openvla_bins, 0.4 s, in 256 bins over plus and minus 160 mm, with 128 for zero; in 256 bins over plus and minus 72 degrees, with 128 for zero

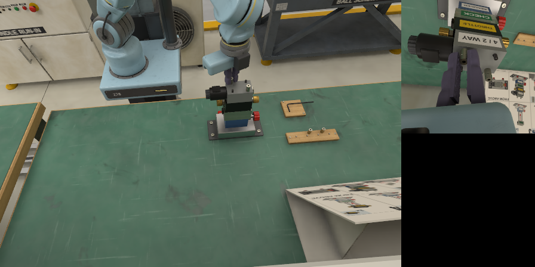R 86 -149 623, 6 56 82, 89 -40 20, 9. Base. Camera 654, -5 -56 -83

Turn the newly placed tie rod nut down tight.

128 131 127 134 177 202 2 128 128 128
